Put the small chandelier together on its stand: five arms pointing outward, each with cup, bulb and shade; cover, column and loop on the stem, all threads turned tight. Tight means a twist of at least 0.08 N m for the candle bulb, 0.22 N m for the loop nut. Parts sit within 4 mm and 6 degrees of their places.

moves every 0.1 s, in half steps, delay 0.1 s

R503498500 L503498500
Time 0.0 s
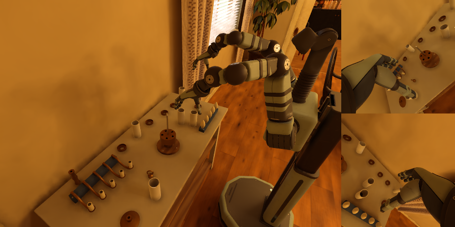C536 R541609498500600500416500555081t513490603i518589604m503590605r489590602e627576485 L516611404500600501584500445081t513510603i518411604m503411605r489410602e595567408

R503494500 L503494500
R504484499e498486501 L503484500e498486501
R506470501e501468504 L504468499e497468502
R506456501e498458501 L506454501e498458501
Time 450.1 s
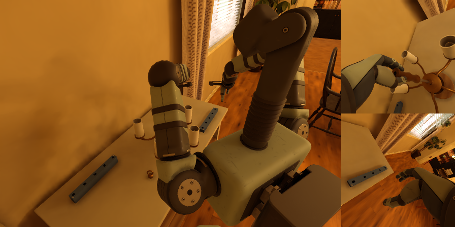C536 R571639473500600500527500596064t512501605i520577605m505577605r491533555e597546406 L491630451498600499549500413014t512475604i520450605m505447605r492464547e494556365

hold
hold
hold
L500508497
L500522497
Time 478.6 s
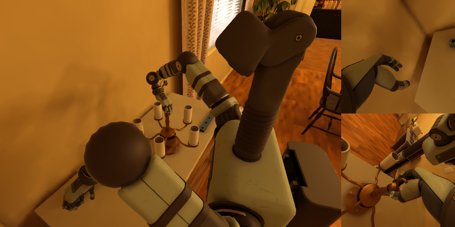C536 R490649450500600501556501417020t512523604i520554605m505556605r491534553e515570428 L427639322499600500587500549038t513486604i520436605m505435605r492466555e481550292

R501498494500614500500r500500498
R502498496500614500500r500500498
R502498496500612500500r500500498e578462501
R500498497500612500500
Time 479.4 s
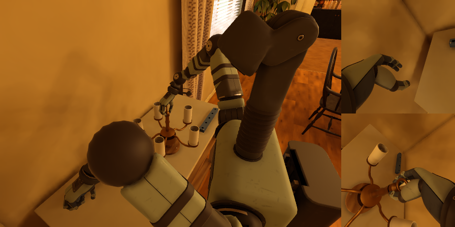C536 R490649450501600500412501452020t512523604i520554605m506556606r491535548e544554429 L428639322499600500587501549038t513486604i520436605m505435605r492466555e481551292

R502498499502614499500e420460413
R502498499501612502500
R503498500501610502500e435478409
R504498499502606499500
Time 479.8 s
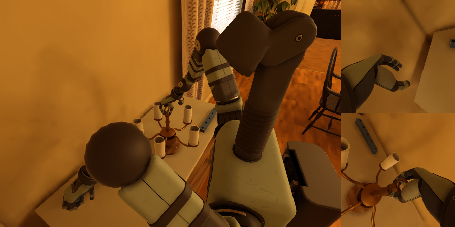C536 R490649450501600500406501533020t512523604i520554605m506556606r491536547e532545412 L427639321499600500587500549038t513486604i520436605m505435605r492466555e481551292

R504498499502602499500
R503498498502598499500
R503498498502598499500e437522412
R503498498500606500500e450526430
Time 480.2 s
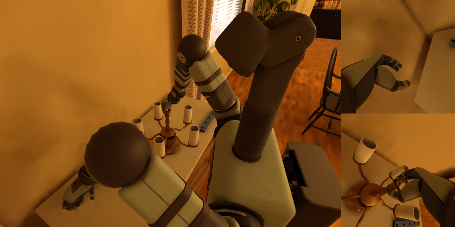C536 R490649450501600500452501588020t513523604i520555605m506556606r491536547e516545389 L427639321499600500587500549038t513486604i520436605m505435605r492466555e481551292

R504498499500612500500
R504498499500614497500e461532484
R503498498500616497500
R504498499500618500500
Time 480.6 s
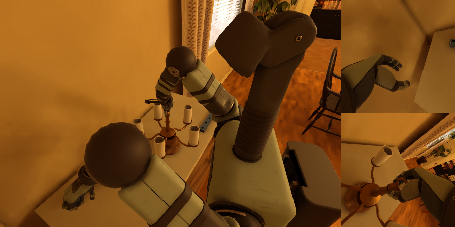C536 R490649450500600500531500595020t514523604i520555605m506555606r491536547e507550379 L427639321499600500587500549038t513486604i520436605m505435605r492466555e481550292

R504498499500616500500
R503498498500614500500
R503498498500614500500
R503498498499616498500
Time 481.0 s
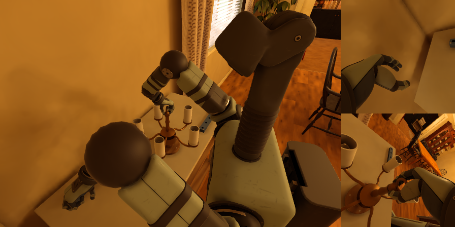C536 R490649450499600501591500540020t514523604i520554605m506555606r491536547e502556389 L427639321499600500587500549038t513486604i520436605m505435605r492466555e481550292

R505498496499602498500
R505498496500574500500
R504498495498542501500
R502498496498518501500
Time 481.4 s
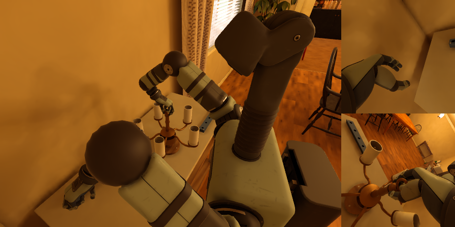C536 R490649450500600501597500477020t512522604i520554605m506555606r491536547e503562406 L427639322499600500587501549038t513486604i520436605m505435605r492466555e481550292

R502498496
Rt501520494i499493498m499489495r500500499
hold
R502496496t501511497i500496499m500494498
R502492496t500501500i500499500m500499500r500500501
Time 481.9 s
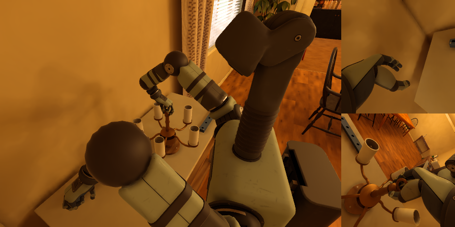C536 R490649450500600500596500472020t512522604i520553605m505555605r491536547e504563408 L427639322499600500587501549038t513486604i520436605m505435605r492466555e481550292

R502488496t501500500i500501500m500501500r500500501
R502486496t501500500
R502490496501478502500i500501500m500501500
R500494497501436502500t500500499i500502500m500502500
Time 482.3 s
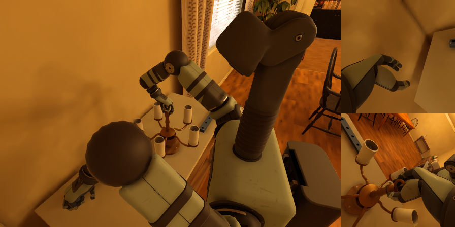C536 R490647450500600500596500474023t513520605i520555605m505556606r491536547e504562407 L427639322499600500587501549038t513486604i520436605m505435605r492466555e481550292

R500496497500402500500t499497499i500505500m500505500
R501496494500390500500t499493499i500509500m500508499r500499503
R504498495500386500500t499490500i500510501m500510500r500499504
R503498498501388502500t500494500i500508500m500507500r500499505
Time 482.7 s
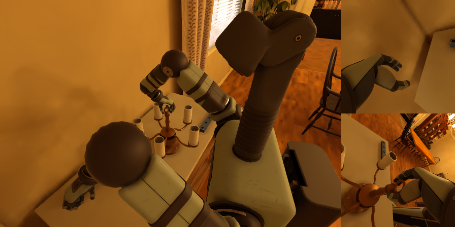C536 R490647450500600500591500542035t512515604i520562605m505562605r491535549e502557393 L427639321499600500587500549038t513486604i520436605m505435605r492466555e481551292

R502498499501388502500i500504500r500499504e519474438
R500500500500388500500r500499504
R500500500500388500500
R500498500498388501500
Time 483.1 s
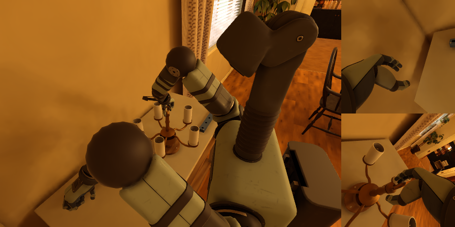C536 R490647449500600499530500595044t513511604i520567605m505568605r491534555e507551380 L427639321499600500587500549038t513486604i520436605m505435605r492466555e481551292

R502498499500390503500
R503500500500392503500e545476557
R503500500501392502500e526494558
R500498500501392502500e515506571
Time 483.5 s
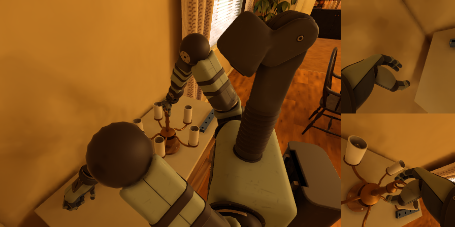C536 R491647449500600498453501588045t513511604i520567605m505568605r491534555e517544387 L428639321499600500587501549038t513486604i520436605m505435605r492466555e481551292

R500496500501392502500e532508593
R500496500501390502500
R502498499501388502500
R502498499500386500500
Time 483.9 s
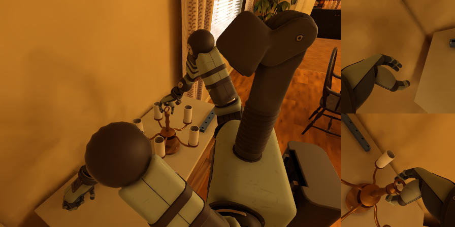C536 R490647450500600499404501528045t513511604i520567605m505568605r491534555e524545405 L427639321499600500587500549038t513486604i520436605m505435605r492466555e481551292

R502498499500386500500
R500500497501388502500
R501500494501388502500
R502504496500388500500
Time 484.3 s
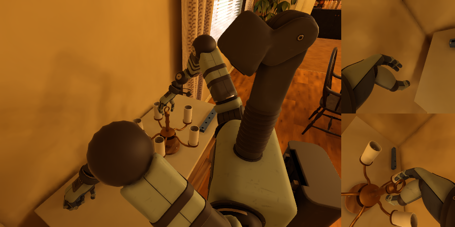C536 R490647450500600500415500448045t513511604i520567605m505568605r491534555e530553422 L427639322499600500587501549038t513486604i520436605m505435605r492466555e481551292

R503506498500392500500
R503508498500400500500e491560544
R503506498500416500500e494548532
R504502495500444500500
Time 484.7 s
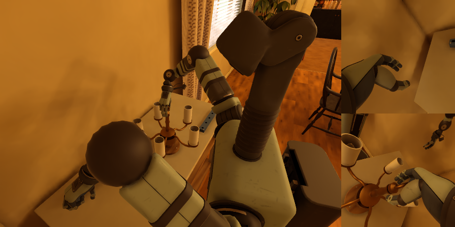C536 R490649450500600500475500403045t513511604i520567605m505568605r491534555e527565432 L427639322499600500587501549038t513486604i520436605m505435605r492466555e481551292

R504500495500470500500
R502498496500488500500
R502498496
hold
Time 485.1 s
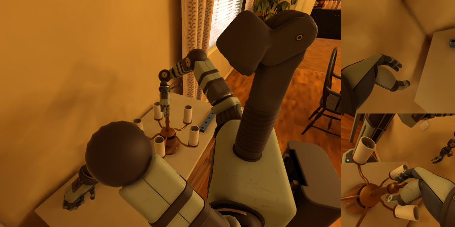C536 R490649450500600500496500400045t513511604i520567605m505568605r491534555e526569434 L427639321499600500587500549038t513486604i520436605m505435605r492466555e481550292

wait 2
Rt500501501i500499500m500499500
Rt500505501i500496500m500495500
Rt500508500i500492500m500492500
Rt500510500i500490500m500490500
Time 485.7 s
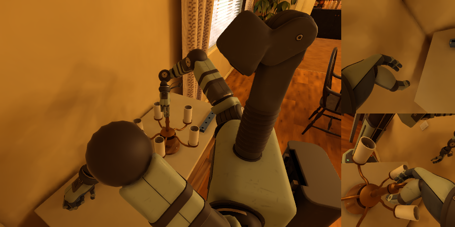C536 R490649450500600500495500400039t513513605i520565605m505565605r491534555e526569434 L427639322499600500587501549038t513486604i520436605m505435605r492466555e481550292

Rt500511500i500489500m500489500
Rt500506500i500495500m500494500
Rt500500499i500499500m500499500
R502498496500508500500t501508498i499497499m500496498r500500499
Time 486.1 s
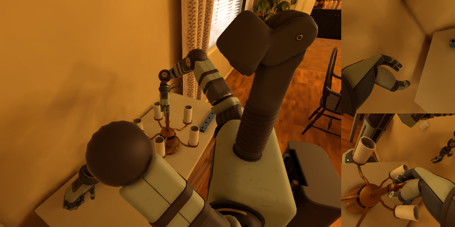C536 R490649450500600500495500400023t513521605i520556606m506556606r491534555e526569434 L427639322499600500587501549038t513486604i520436605m505435605r492466555e481550292

R502498496500546500500t501516496i499493498m499493497r500500497
R500498497502588499500t502520494i499491497m499490496
R502498496502610499500t502516495i499493498m499492497r500500498
R502498496501614502500t502512496i499495498m500493497r500500498
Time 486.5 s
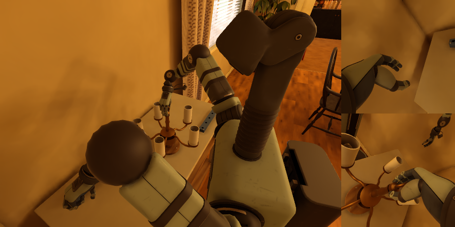C536 R490649450501600500454501411020t512523604i520555605m505556605r491534553e528564432 L427639322499600500587501549038t513486604i520436605m505435605r492466555e481550292

R500498497500614500500r500500498
R499498498502612499500t502513496i499495498r500500498
R500498497502612499500t502512497i499495499r500500498
R502496499503612500500r500501498
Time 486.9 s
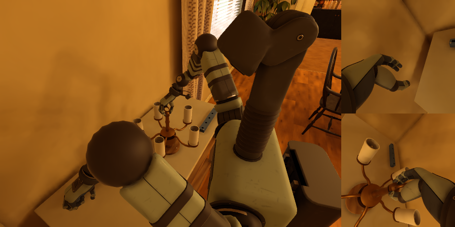C536 R490649450501600500403501475020t512522604i520554605m505556605r491534550e532552422 L427639321499600500587501549038t513486604i520436605m505435605r492466555e481551292

R502498499502614499500r500501498
R502498499502612499500r500501498
R502498499501606502500
R502498499501600502500t502513496i499493498m500492497r500501499
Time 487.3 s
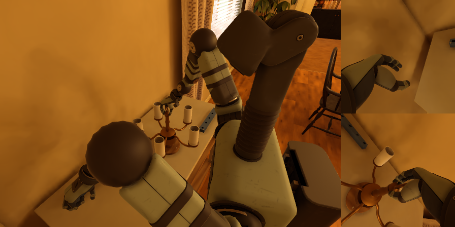C536 R490649449501600500416501554020t513523604i520555605m505556605r491535548e526544405 L427639321499600500587501549038t513486604i520436605m505435605r492466555e481551292

R504498499500598500500t501511497i499494498m500493497e425518393
R504498499500598500500e450518420
R504498499500602500500t501512497m499492497e463520443
R504498499500610500500t502514496i498493498m499491497
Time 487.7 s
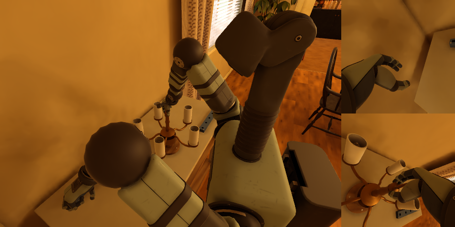C536 R490649449500600500472501596020t512523604i521555605m506556605r491536547e513546385 L427639321499600500587500549038t513486604i520436605m505435605r492466555e481551292

R504498499502614499500t502516496i498492498m499490497
R504498499502616499500t502517495i498491498
R504498499500616500500
R504498499500616500500t501515495i499492497m500492496
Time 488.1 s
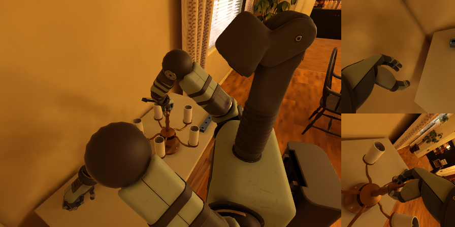C536 R490649450500600500552500586020t513523604i520555605m505556605r491536547e504553379 L427639321499600500587500549038t513486604i520436605m505435605r492466555e481551292

R506498498500614500500t500511497i499494498m500493497
R505498496500614500500i499495498
R505498496500610500500m500494498
R505498496500602500500
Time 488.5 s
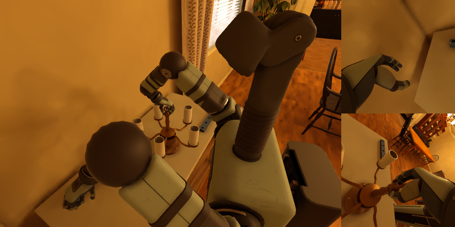C536 R490650450500600500598500519020t512522604i520554605m505555605r491536547e501559393 L427639322499600500587501549038t513486604i520436605m505435605r492466555e481550292

R504498495500580500500
R504496495499542498500
R504496495500514500500
hold
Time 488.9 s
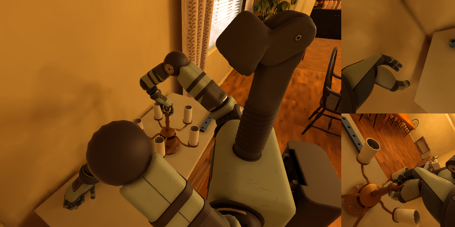C536 R490650450500600500596500473020t512522604i520554605m505555605r491536547e504563408 L427639322499600500587501549038t513486604i520436605m505435605r492466555e481550292

Rt503515496i499495499m500493497
R502496496t502509498i499497499m500496498
R502492496t500502500i500499500m500499500
R502488496t499499500i500501500m500501500
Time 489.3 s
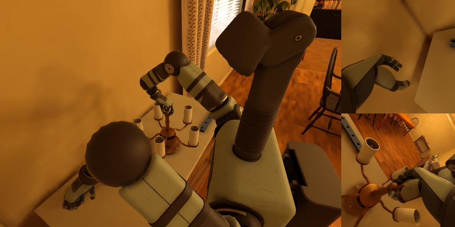C536 R490650450500600500596500472021t512522604i520554605m505556605r491536547e504563408 L427639322499600500587500549038t513486604i520436605m505435605r492466555e481550292

R502486496
R502488496500482500500t499500500i500501500m500501500
R503494498500440500500t500499500i500501500m500501500
R502498496500406500500t500496500i500504500m500504500
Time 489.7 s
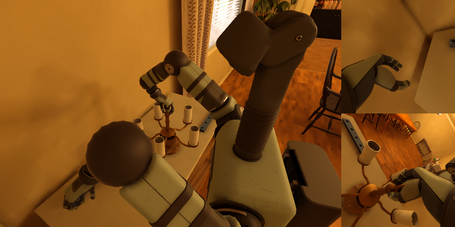C536 R490648450500600500598500482025t512519605i520556605m506557605r491536547e504562406 L427639322499600500587501549038t513486604i520436605m505435605r492466555e481550292

R501496494500390500500t500493499i500508500m500508500r500499503
R502496496501388502500t500492499i500510500m500509500r500498505
R503498498501390502500t501495500m500507500r500498506e507476420
R503498500500390500500i500504500r500499505
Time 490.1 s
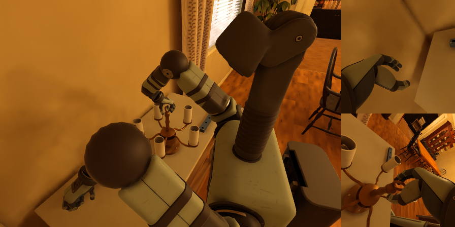C536 R490647449500600500581500558040t512512604i520565605m506565605r491534551e502556388 L427639321499600500587500549038t513486604i520436605m505435605r492466555e481551292

R500498500500390500500
R500498500498390501500r500500502
R502500499498388501500
R503498500500390503500i500501500
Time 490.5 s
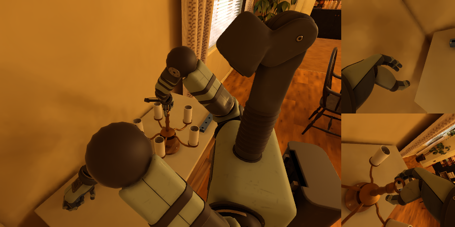C536 R490647449500600499514501599044t513511604i520567605m506568605r491534555e507550378 L427639321499600500587500549038t513486604i520436605m505435605r492466555e481551292

R501498502501390502500e552470563
R501500502501392502500e535486566
R500500500501394502500e515504571
R500498500501394502500e519512586
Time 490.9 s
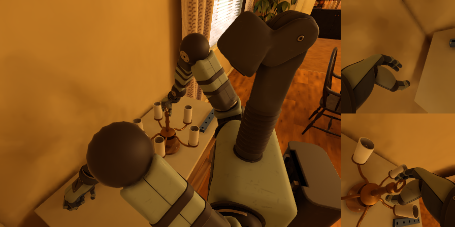C536 R491648450500600499439501579044t513511604i520568605m506568605r491534555e517544389 L428639321499600500587501549038t513486604i520436605m505435605r492466555e481551292

R500496500500392500500
R502498499500390500500
R503498498501388502500
R503498498501386502500
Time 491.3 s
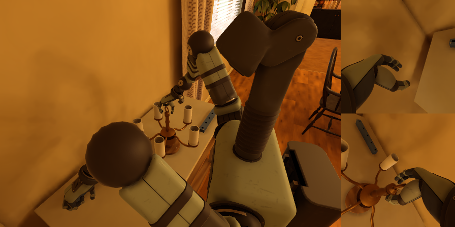C536 R490647450501600499401501513045t513511604i520568605m506568605r491534555e525546408 L427639322499600500587500549038t513486604i520436605m505435605r492466555e481551292

R500498497500388500500
R499500496500388500500
R502504496500388500500
R503506498500392500500
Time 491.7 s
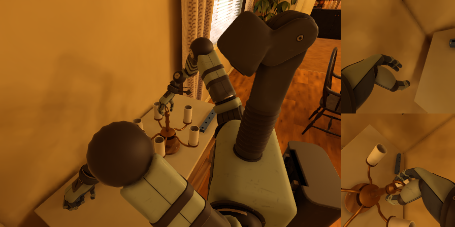C536 R490647450501600500424501435045t513511604i520568605m506568605r491534555e528555424 L427639322499600500587501549038t513486604i520436605m505435605r492466555e481551292

R503506498500400500500e496558548
R503506498500414500500
R505502496500442500500e502530523
R504500495500468500500
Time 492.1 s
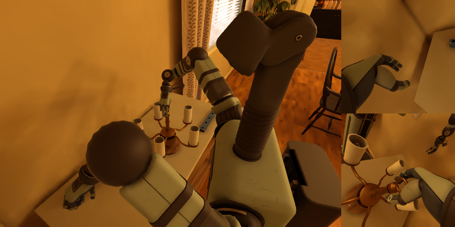C536 R490649450500600501483501402045t513511604i520568605m506568605r491534555e526567433 L427639322499600500587501549038t513486604i520436605m505435605r492466555e481551292

hold
hold
R502500496500500500500
hold
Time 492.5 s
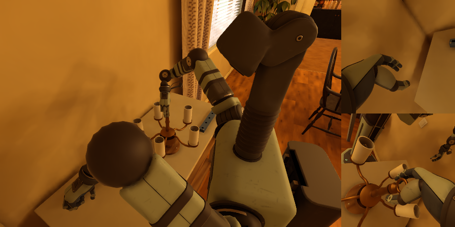C536 R490649450500600500491500400045t513511604i520568605m506568605r491534555e527568434 L427639321499600500587501549038t513486604i520436605m505435605r492466555e481551292

hold
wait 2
R500498497t500504500i500496500m500496500
Rt500508500i500493500m500493500
Rt500510500i500490500m500490500
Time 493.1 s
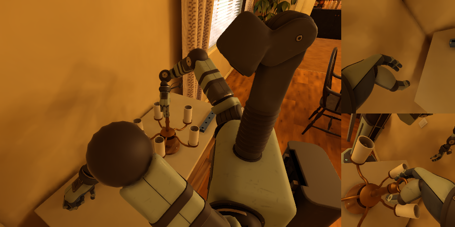C536 R490649450500600500492500400041t513513604i520566605m506566605r491534555e526569434 L427639322499600500587501549038t513486604i520436605m505435605r492466555e481551292

Rt500511500i500489500m500489500
Rt500501500i499500500m500499500
Rt500507498i499498499m500497498r500500499
Rt501514496i499494498m499494497r500500497
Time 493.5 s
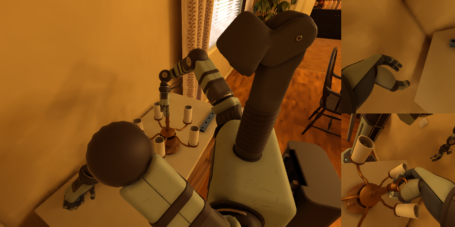C536 R490649450500600500491500400025t513520605i520558605m506558605r491534555e526569434 L427639322499600500587501549038t513486604i520436605m505435605r492466555e481551292

R502498496500508500500t502519494i499491498m499491497
R502498496500546500500t502517495r500500498
R501498494500588500500t502517494i499491498m500492497r500500498
R501496494502610499500t502517495r500500498
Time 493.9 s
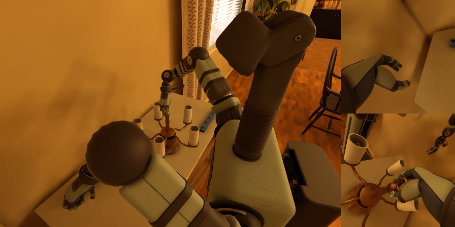C536 R490650450501600500469500405020t512523604i520556605m505555604r491534552e528567433 L427639322499600500587501549038t513486604i520436605m505435605r492466555e481551292

R502498496502614499500m500493498r500500498
R502498496502614499500t503518494r500500498
R500498497500614500500
R500498497501614502500t504518494i499493498r500501498
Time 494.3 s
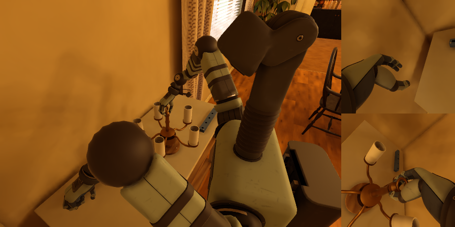C536 R490649450501600500409501459020t511523604i520555605m505555605r491534550e532554425 L427639321499600500587501549038t513486604i520436605m505435605r492466555e481551292

R500498497502614499500
R500498497502612499500
R499498496502612499500
R500498497502606499500i499492498m500492497r500501499
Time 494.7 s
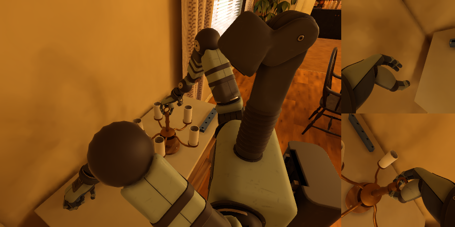C536 R490650450501600500408501540020t512523604i520556605m505555605r491535548e530545411 L427639321499600500587501549038t513486604i520436605m505435605r492466555e481551292

R499498498500600500500
R499498498501596502500e422520399
R499498498501598502500e439524415
R499498498500602500500
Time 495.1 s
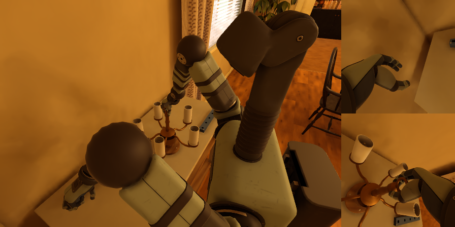C536 R490650450500600500458500591020t512523604i520556605m505555605r491536547e515545389 L427639321499600500587500549038t513486604i520436605m505435605r492466555e481551292

R500498500500608500500e456532458
R500498500502614499500e465528494
R500498500500616500500
R500498500500616500500
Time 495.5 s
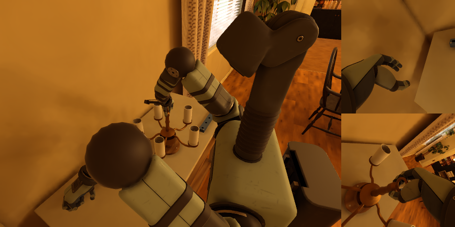C536 R490650449500600501535499594020t512523604i520556605m505555605r491536547e506551380 L427639321499600500587500549038t513486604i520436605m505435605r492466555e481551292

R501498502500616500500t505518494r500501499
R501498502500616500500
R501498502498616501500
R503498500498612501500
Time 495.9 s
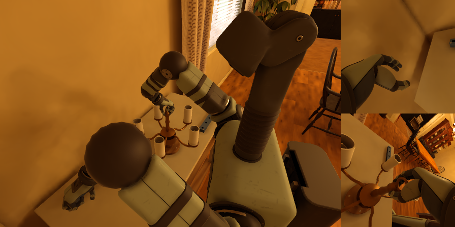C536 R490650449500600501593499536020t512523604i520556605m505555605r491536546e501557390 L427639321499600500587500549038t513486604i520436605m505435605r492466555e481551292

R503498500498598501500
R503498500498576501500
R503498500498540501500
hold
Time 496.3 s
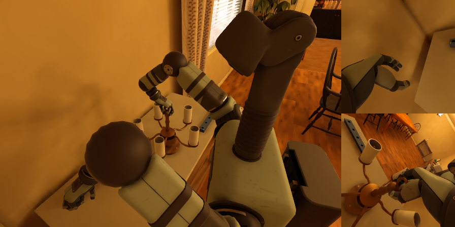C536 R490650450500600501597500475020t513523604i520556605m505555605r491537546e503563406 L427639322499600500587500549038t513486604i520436605m505435605r492466555e481550292

R503498500498502501500
hold
R503496500t502511497i499495498m500496498
R503492500t500502500i500499500m500499500
R503490500t500499500i500501500m500501500
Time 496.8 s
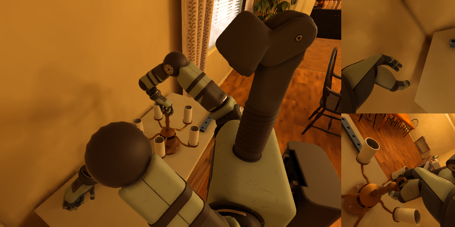C536 R490650449501600501596500473021t513523604i520556605m505555605r491537546e503563408 L427639321499600500587500549038t513486604i520436605m505435605r492466555e481550292

R503486500
R502488499498482501500t501500500i500501500m500501500
R502492499498440501500t501500500i500502500
R502496496498402501500t500497499i500504500m500504499
